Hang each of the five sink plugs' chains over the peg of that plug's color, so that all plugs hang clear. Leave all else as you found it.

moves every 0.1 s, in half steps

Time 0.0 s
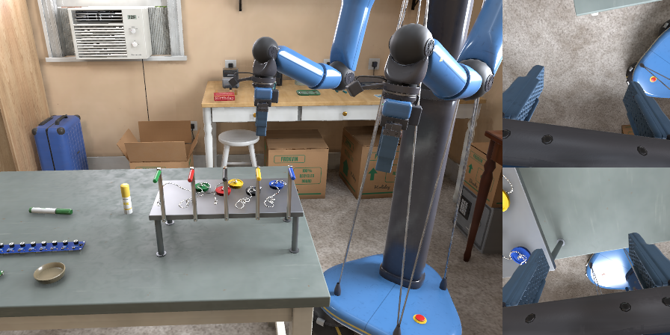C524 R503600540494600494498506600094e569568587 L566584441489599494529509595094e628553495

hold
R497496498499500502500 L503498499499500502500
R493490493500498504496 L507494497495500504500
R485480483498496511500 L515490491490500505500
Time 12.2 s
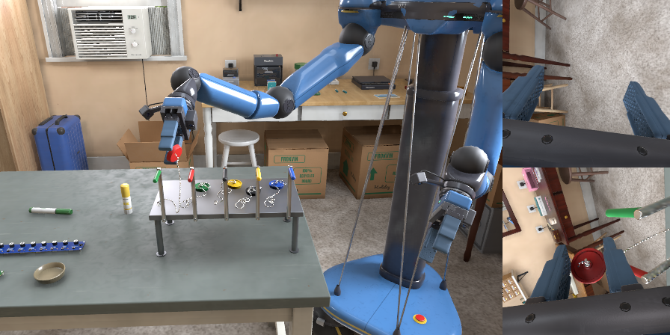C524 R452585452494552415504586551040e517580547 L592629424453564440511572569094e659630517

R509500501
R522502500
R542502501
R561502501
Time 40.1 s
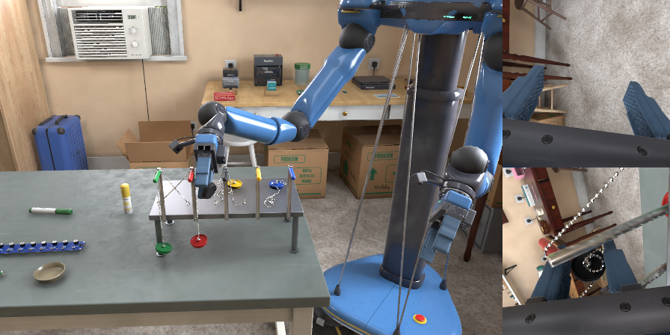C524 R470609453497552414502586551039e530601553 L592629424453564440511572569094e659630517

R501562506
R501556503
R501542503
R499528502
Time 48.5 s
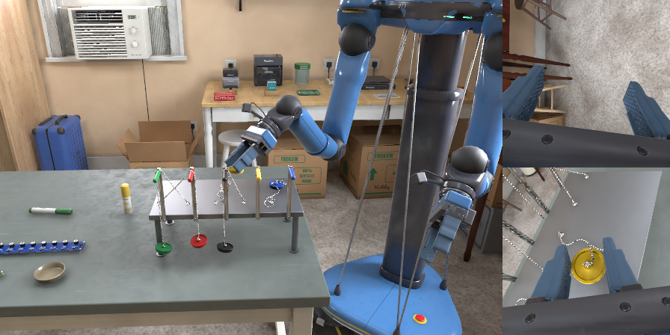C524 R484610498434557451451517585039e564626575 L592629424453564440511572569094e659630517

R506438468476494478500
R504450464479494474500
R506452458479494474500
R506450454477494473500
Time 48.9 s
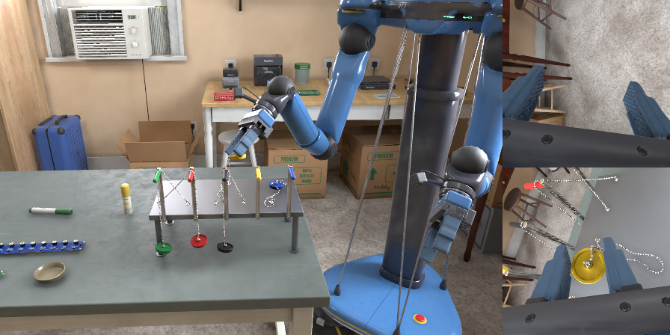C524 R485598490447558438453540579039e555622567 L592629424453564440511572569094e659630517

R505450451478494471500
R505452451480494473500
R507458452479492474500
R506466454479492474500
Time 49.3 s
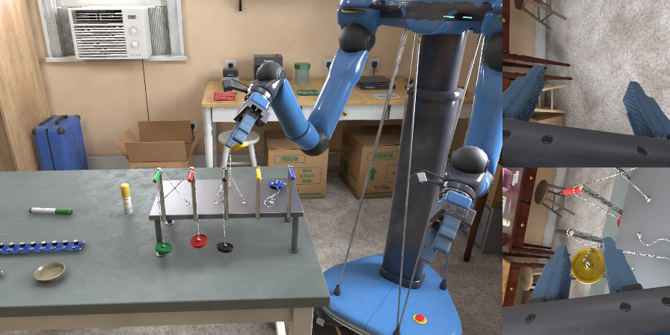C524 R487588479463557427460561568039e546615560 L592629424453564440511572569094e659630517

R506474454484494470500
R507480449487494468500
R508488448490494467500
R508494448493492467500
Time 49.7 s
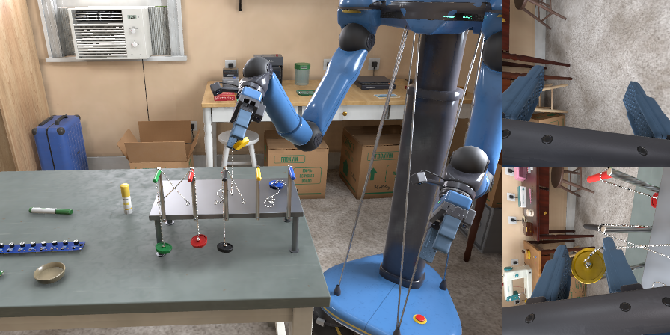C524 R488584470477556420471575560039e540609554 L592629424453564440511572569094e659630517

R509500449493492467500
R507504452493494467500
R507506457493494470500
R507504464495494475500
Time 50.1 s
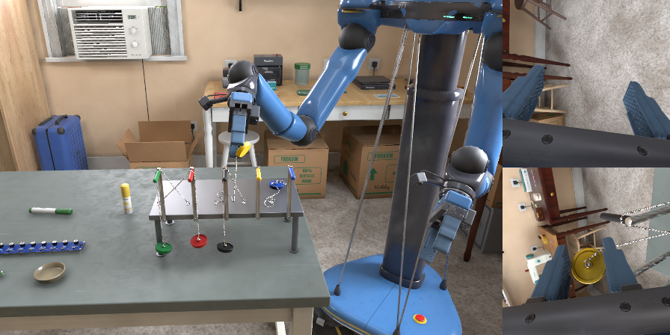C524 R490585458498555416491583555039e535603550 L592629424453564440511572569094e659630517

R505502474496496483500
R503502485498498489500
R502500494
hold
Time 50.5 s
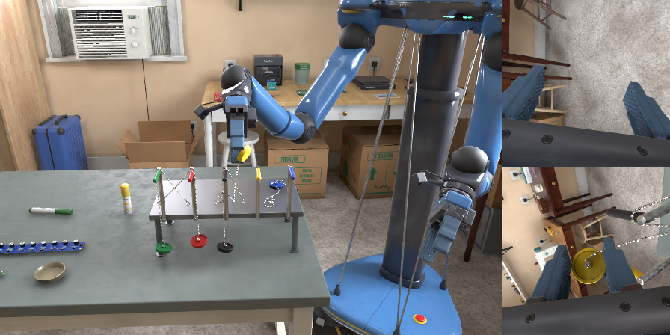C524 R490585454505553415497585553039e534601549 L592629424453564440511572569094e659630517

hold
hold
R510500495
R524502489
R543504485
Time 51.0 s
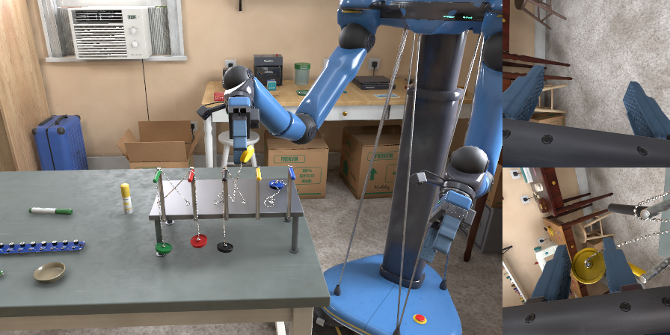C524 R493586452505553415497585553039e535601548 L592629424453564440511572569094e659630517

R560506484
R568508491
R559510500
R541524507
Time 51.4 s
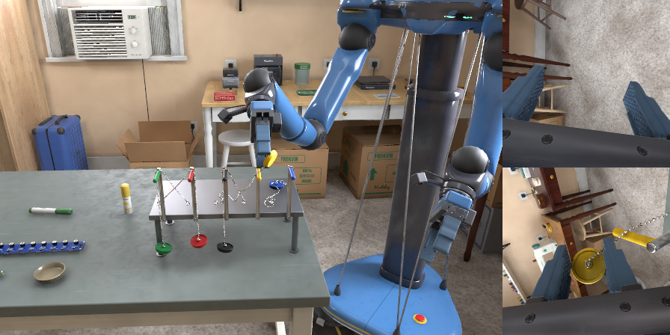C524 R506587450504553415497585553039e543606548 L592629424453564440511572569094e659630517

R521542511
R507564514
R501582517
R499584516
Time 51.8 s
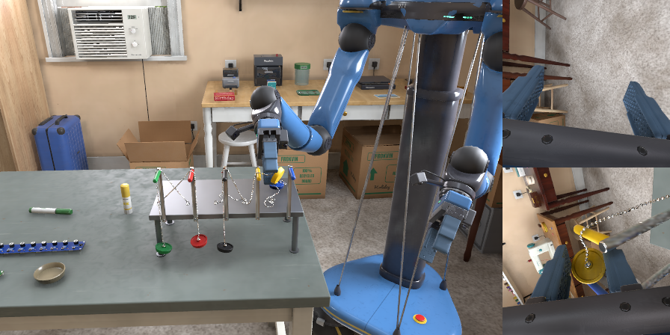C524 R509601453505553415497585553039e548613555 L592629424453564440511572569094e659630517

R499578513
R501572510
R501566506
R501550503
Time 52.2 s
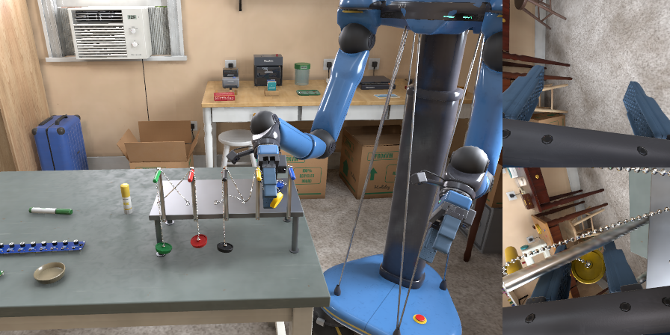C524 R509617455505553415497585553039e553619561 L592629424453564440511572569094e659630517

R499532502
R500514500
hold
hold
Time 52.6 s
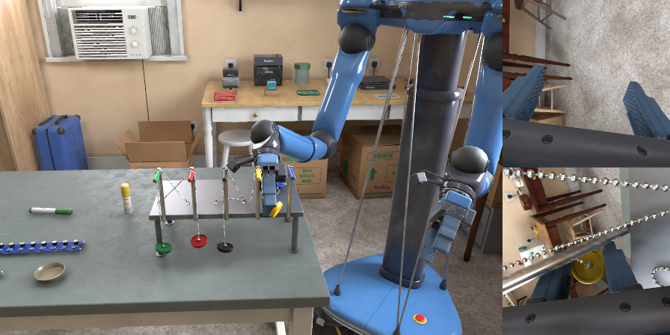C524 R509621455504553415497585553039e554619562 L592629424453564440511572569094e659630517

hold
R500500500500500500510
R500500500500500500509
hold
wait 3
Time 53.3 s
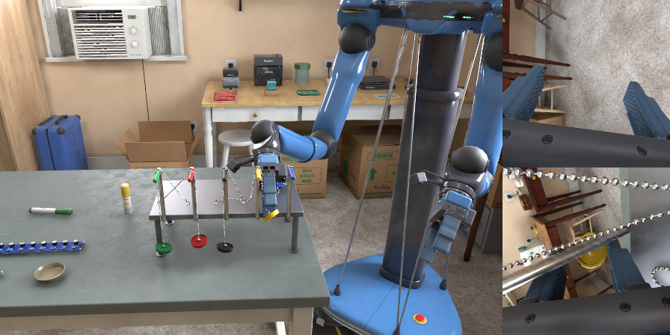C524 R509622455504553415497585553048e554619562 L592629424453564440511572569094e659630517

R500494504
R500488512
R500478526
R498464544
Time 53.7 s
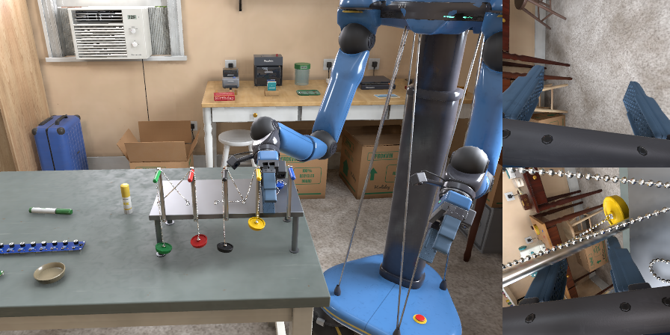C524 R508619458504553415497585553048e554620563 L592629424453564440511572569094e659630517

R498452558
R498444570
R498450565502500504500
R501466550507498514500
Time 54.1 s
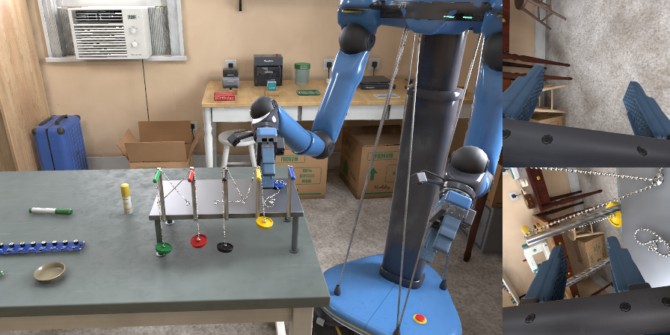C524 R508608472503554416496584553048e553622568 L592629424452564440511572569094e659630517

R504480538514498523503
R505488529516498527500
R505492525516498530505
R505494525516498530500
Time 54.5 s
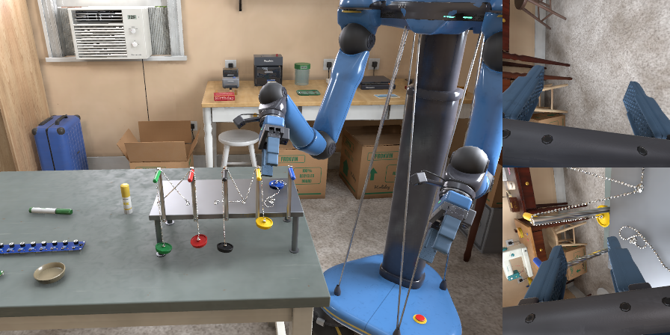C524 R509605479493562422479576562053e555622568 L592629424453564440511572569094e659630517

R507494526515498529500
R507496526515498529500
R505498525516498530503
R505500522516498530500
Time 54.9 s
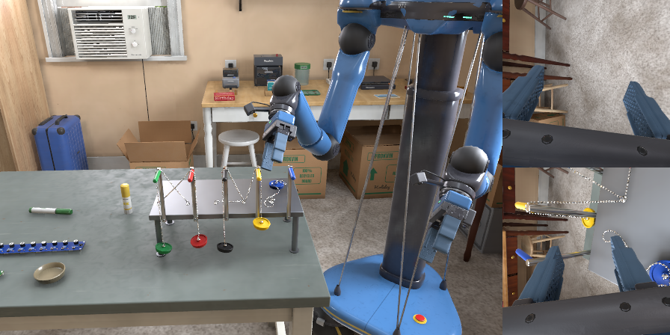C524 R510604485479568429463561570056e558623568 L592629424453564440511572569094e659630517

R505502522516498530500
R506504523516498530500
R505506525516498527500
R506510528516498527500
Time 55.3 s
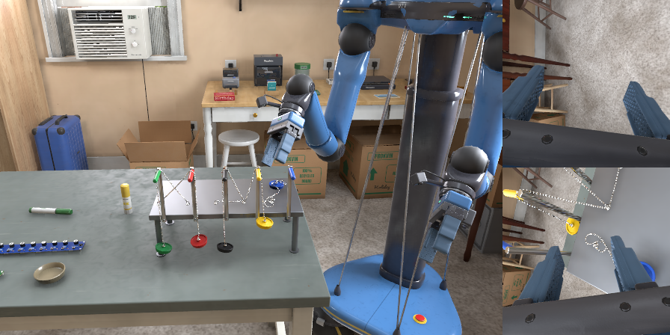C524 R511605490465570437450543575056e562625569 L592629424453564440511572569094e659630517

R505514529516498530500
R505516529516500530500
R505518529515500529500
R506522528515498529500
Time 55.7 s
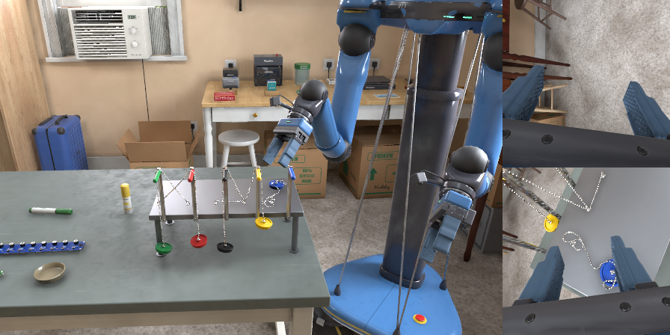C524 R512609497450567445442521579056e570628575 L592629424453564440511572569094e659630517

R505522525515498529500
R503520521513498525500
R502516516510498518500
R502510511507500512500
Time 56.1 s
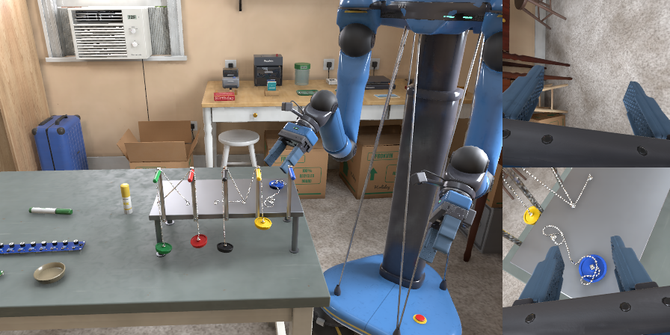C524 R513613501439562451439503579056e576630583 L592629424453564440511572569094e659630517

R501506506
R501502503501500503500
hold
R500498500500500500500
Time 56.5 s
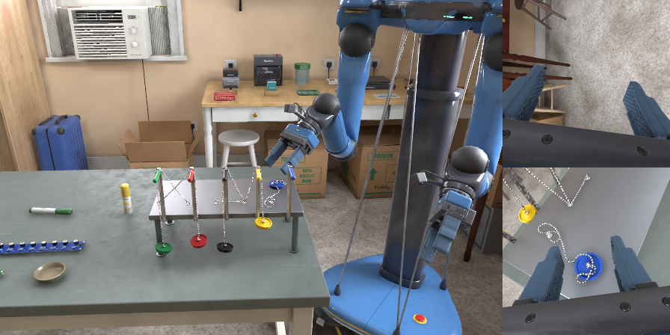C524 R513614502437561452439500579056e577630585 L592629424453564440511572569094e659630517

hold
R500500500
R500506500
R499514497
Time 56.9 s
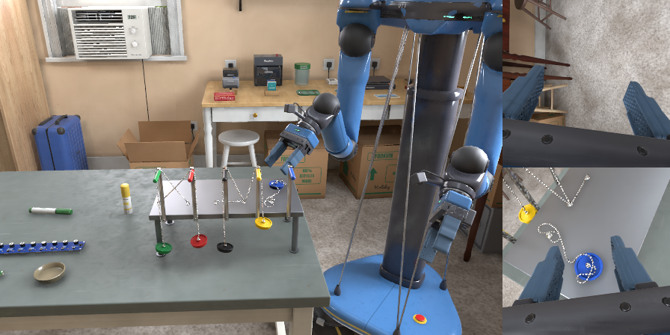C524 R513614502437561452439500579056e577630585 L592629424453564440511572569094e659630517

R496526495
R494540494
R494540494
R493530496
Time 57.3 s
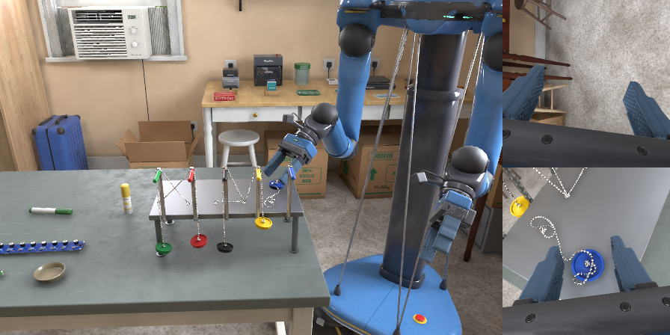C524 R512622500437561452439500579056e578631588 L592629424453564440511572569094e659630517

R497518498
hold
hold
R500500500500498500481
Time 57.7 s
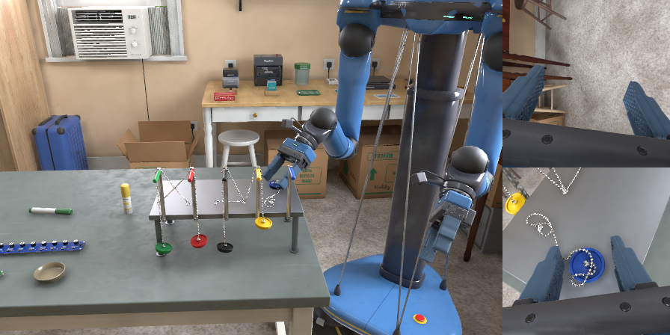C524 R512624500437561452439500579056e579631589 L592629424453564440511572569094e659630517

hold
hold
hold
hold
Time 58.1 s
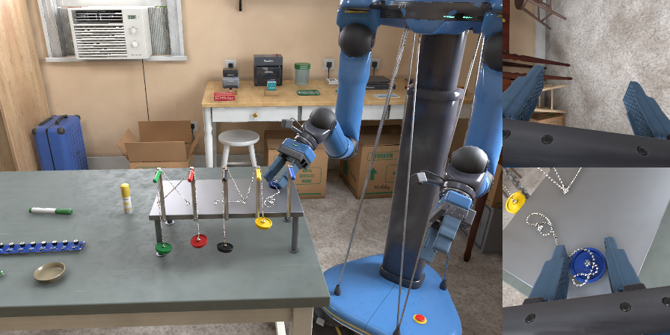C524 R512624500438561451438500579041e579631589 L592629424453564440511572569094e659630517

hold
hold
R500498500500500500496
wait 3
R502490501497500498500
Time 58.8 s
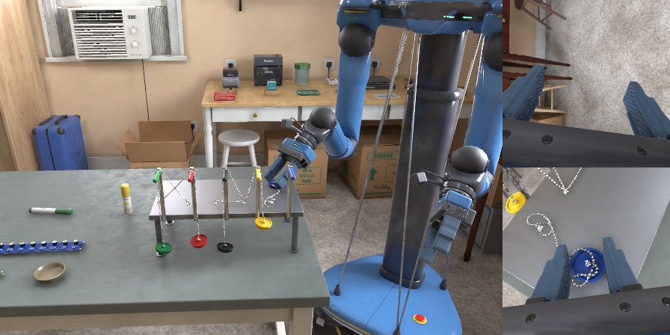C524 R512624500438561451438500579039e579631589 L592629424453564440511572569094e659630517

R504476500492500497500
R506454499484500495500
R507436493479500491500
R506426483475500486500
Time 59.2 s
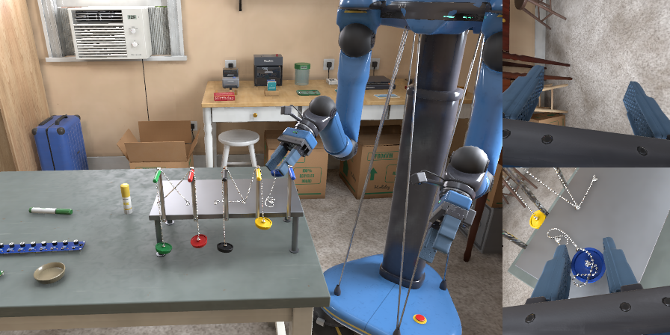C524 R513615499441558445438511578039e577630587 L592629424453564440511572569094e659630517

R502426475476500482500
R498438470479498477500
R497450465480498473500
R496452459481498471500
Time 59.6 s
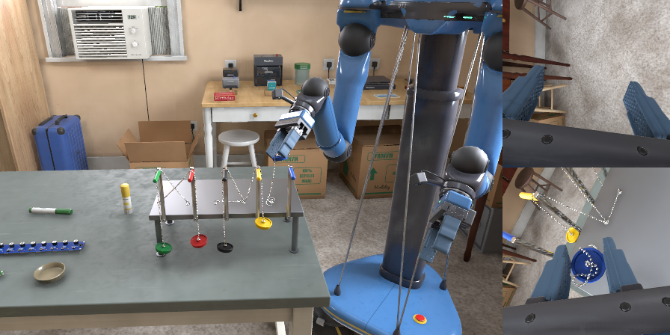C524 R513600492452557433443537573039e569628576 L592629424453564440511572569094e659630517

R495450456482498472500
R495448452481498471500
R495452452482498469500
R494458453481498471500
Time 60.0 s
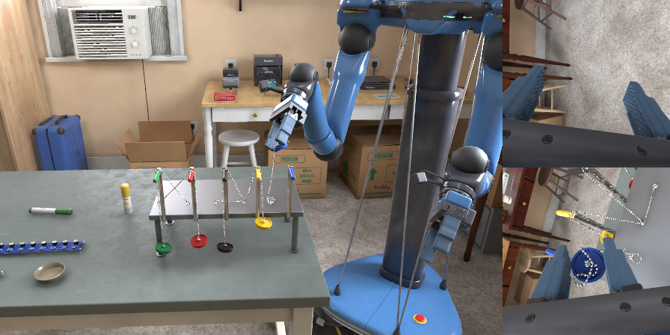C524 R512589481467557425453559566039e559622564 L592629424453564440511572569094e659630517

R494466453481498471500
R495474452485498469500
R497480450490498467500
R497488450493498467500
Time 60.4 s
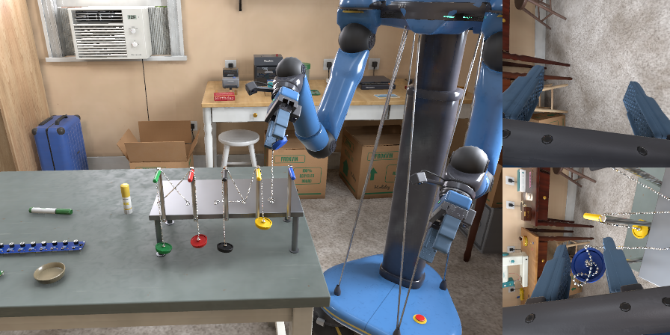C524 R511584470481556419468575559039e552616557 L592629424453564440511572569094e659630517

R497494450493498467500
R495500452493496467500
R497504453495496468500
R497504457495498471500
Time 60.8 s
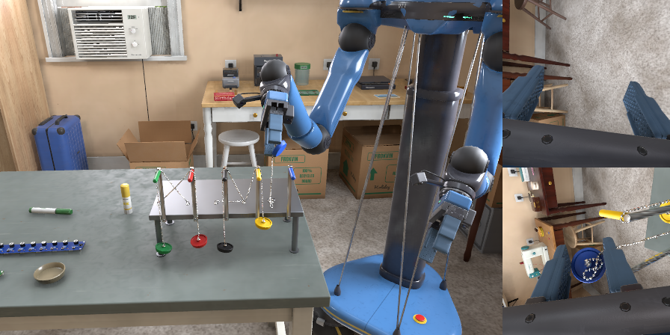C524 R510585460497555417487583555039e546611552 L592629424453564440511572569094e659630517

R498504463496498473500
R499502476496500481500
R500500486498500489500
hold
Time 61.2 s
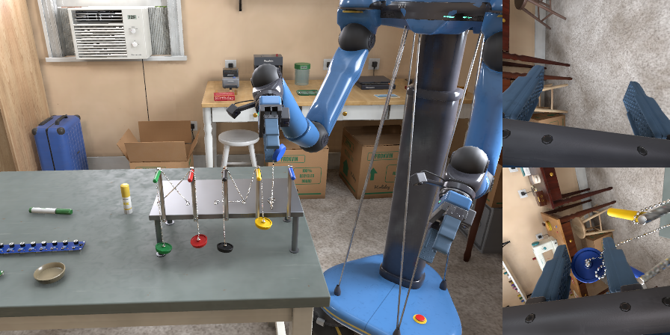C524 R509585454504553415497585553039e544608550 L592629424453564440511572569094e659630517

R500500500
hold
hold
R512500500
R526502500
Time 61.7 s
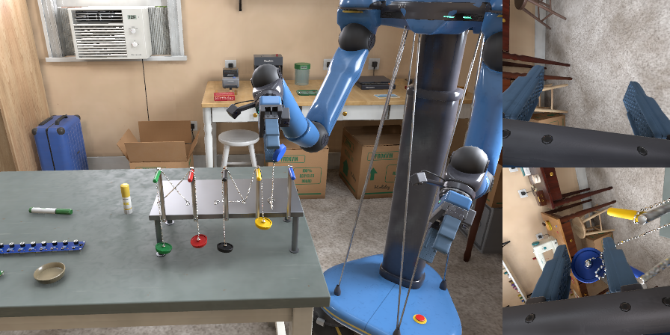C524 R510585455504553415497585553039e545608550 L592629424453564440511572569094e659630517

R545504501
R561504501
R565508502
R559512500
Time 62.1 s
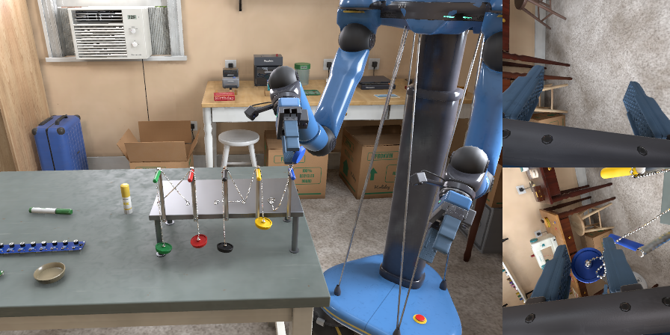C524 R520586455504553415497585553039e551612551 L592629424453564440511572569094e659630517

R539526502
R519542503
R507566504
R501584506
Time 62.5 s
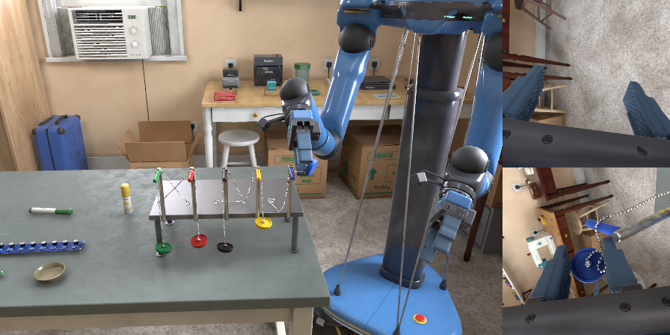C524 R528596455504553415497585553039e557618556 L592629424453564440511572569094e659630517

R500584507
R500576504
R500570504
R501566503
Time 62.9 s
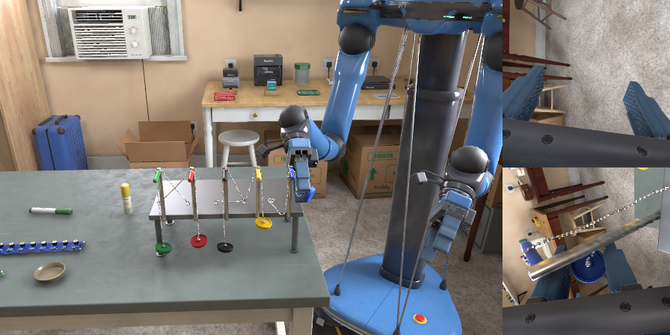C524 R528613456504553415497585553039e562623564 L592629424453564440511572569094e659630517

R501550503
R501532503
hold
R500504500
